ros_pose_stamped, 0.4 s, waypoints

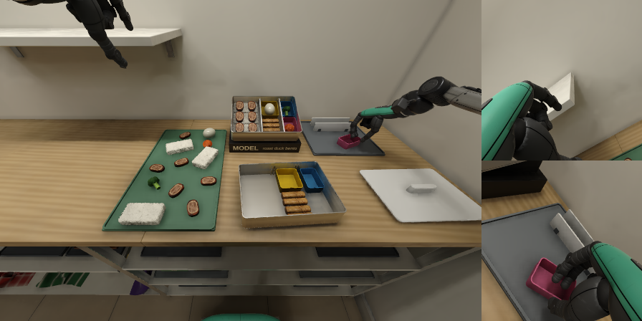R 658 -446 61, 0 1 -100, 92 40 1, 18, tips 15 30 125, 24 63 125, 6 63 125, -10 40 66, -21 39 59. L 535 219 362, 58 -1 -82, -82 0 -58, 48, tips 15 -4 124, 15 -90 125, 6 -44 74, -10 -40 66, -22 -39 59. Base. Head 0 34. Camera 153 -1 402, 74 0 -67, -1 -100 0
right_pose: {position: {x: 0.6579, y: -0.4456, z: 0.0613}, orientation: {x: -0.547, y: -0.837, z: -0.005, w: 0.002}}
right_gripper: {position: 0.0179}
right_thumb: {thumb_x: 0.0150, thumb_y: 0.0301, thumb_z: 0.1248}
right_index: {index_x: 0.0239, index_y: 0.0631, index_z: 0.1253}
right_middle: {middle_x: 0.0060, middle_y: 0.0629, middle_z: 0.1254}
right_ring: {ring_x: -0.0097, ring_y: 0.0399, ring_z: 0.0660}
right_little: {little_x: -0.0210, little_y: 0.0391, little_z: 0.0593}
left_pose: {position: {x: 0.5348, y: 0.2188, z: 0.3621}, orientation: {x: -0.675, y: 0.674, z: -0.216, w: 0.211}}
left_gripper: {position: 0.0481}
left_thumb: {thumb_x: 0.0149, thumb_y: -0.0036, thumb_z: 0.1244}
left_index: {index_x: 0.0148, index_y: -0.0900, index_z: 0.1254}
left_middle: {middle_x: 0.0063, middle_y: -0.0435, middle_z: 0.0742}
left_ring: {ring_x: -0.0099, ring_y: -0.0399, ring_z: 0.0659}
left_little: {little_x: -0.0215, little_y: -0.0394, little_z: 0.0592}
base: {forward: 0.0000, left: 0.0000, turn_left: 0.000}
head: {pan: -0.006, tilt: 0.591}

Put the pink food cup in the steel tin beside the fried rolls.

right_pose: {position: {x: 0.6579, y: -0.4456, z: 0.0393}, orientation: {x: -0.547, y: -0.837, z: 0.000, w: 0.003}}
right_gripper: {position: 0.0176}
right_thumb: {thumb_x: 0.0151, thumb_y: 0.0301, thumb_z: 0.1248}
right_index: {index_x: 0.0239, index_y: 0.0632, index_z: 0.1253}
right_middle: {middle_x: 0.0060, middle_y: 0.0627, middle_z: 0.1254}
right_ring: {ring_x: -0.0098, ring_y: 0.0407, ring_z: 0.0655}
right_little: {little_x: -0.0209, little_y: 0.0398, little_z: 0.0592}
left_pose: {position: {x: 0.5343, y: 0.2184, z: 0.3613}, orientation: {x: -0.675, y: 0.673, z: -0.217, w: 0.210}}
left_gripper: {position: 0.0485}
left_thumb: {thumb_x: 0.0150, thumb_y: -0.0034, thumb_z: 0.1244}
left_index: {index_x: 0.0149, index_y: -0.0901, index_z: 0.1254}
left_middle: {middle_x: 0.0063, middle_y: -0.0435, middle_z: 0.0743}
left_ring: {ring_x: -0.0100, ring_y: -0.0409, ring_z: 0.0649}
left_little: {little_x: -0.0211, little_y: -0.0395, little_z: 0.0588}
base: {forward: 0.0004, left: 0.0001, turn_left: 0.000}
head: {pan: 0.008, tilt: 0.577}
